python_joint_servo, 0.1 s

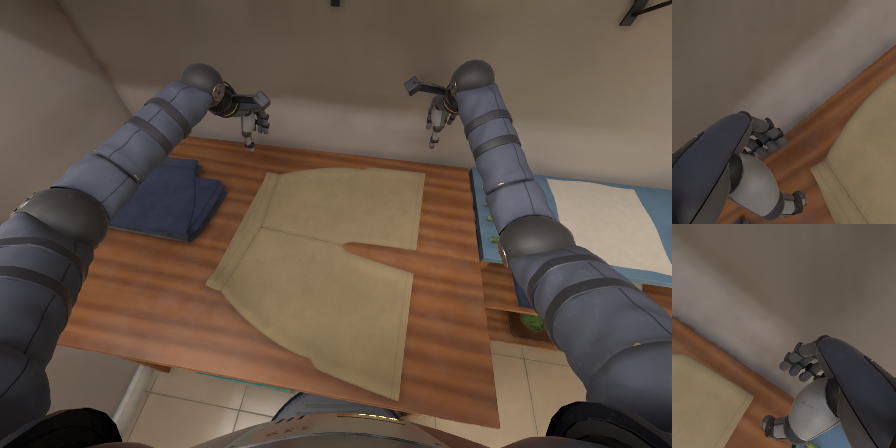R joints 53 14 -20 61 13 -75 19, 739 -253 187, -1 0 -100, 99 -16 -1, 59, tips 15 12 125, 21 86 126, 4 87 125, -12 85 122, -28 87 109. L joints 65 26 -56 62 52 -61 14, 728 191 185, -1 0 -100, -97 26 1, 58, tips 15 -13 125, 21 -85 125, 4 -86 125, -12 -85 121, -28 -86 109. Torso joints 755. Base. Camera 123 -1 676, 57 -1 -82, -1 -100 0
right.servo_j([0.927, 0.239, -0.341, 1.060, 0.232, -1.302, 0.331])
right.gripper.move(0.059)
right.move_thumb(0.015, 0.012, 0.125)
right.move_index(0.021, 0.086, 0.126)
right.move_middle(0.004, 0.087, 0.125)
right.move_ring(-0.012, 0.085, 0.122)
right.move_little(-0.028, 0.087, 0.109)
left.servo_j([1.126, 0.459, -0.986, 1.077, 0.906, -1.063, 0.238])
left.gripper.move(0.058)
left.move_thumb(0.015, -0.013, 0.125)
left.move_index(0.021, -0.085, 0.125)
left.move_middle(0.004, -0.086, 0.125)
left.move_ring(-0.012, -0.085, 0.121)
left.move_little(-0.028, -0.086, 0.109)
torso.move(0.755)
base.move(0.000, 0.000, 0.000)

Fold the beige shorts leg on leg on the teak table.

right.servo_j([0.940, 0.230, -0.343, 1.025, 0.224, -1.276, 0.335])
right.move_thumb(0.015, 0.010, 0.124)
right.move_index(0.021, 0.085, 0.126)
right.move_middle(0.004, 0.083, 0.125)
left.servo_j([1.135, 0.440, -0.982, 1.026, 0.914, -1.035, 0.198])
left.gripper.move(0.054)
left.move_thumb(0.015, -0.010, 0.125)
left.move_index(0.021, -0.084, 0.125)
left.move_middle(0.004, -0.084, 0.125)
left.move_ring(-0.012, -0.085, 0.122)
